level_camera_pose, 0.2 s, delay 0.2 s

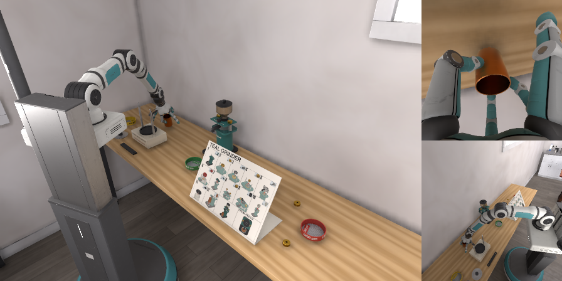R -343 898 1853, 11 91 39, 25 -41 88, 54, tips 0 -34 146, 97 -31 141, 21 28 146, -22 29 146, -95 -31 143. Base. Camera 983, -2 51 86, 100 4 0
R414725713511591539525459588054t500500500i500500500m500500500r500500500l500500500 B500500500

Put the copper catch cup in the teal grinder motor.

R429720694516591538535459584040t500508497i498501501m494495498r507494497l506501502
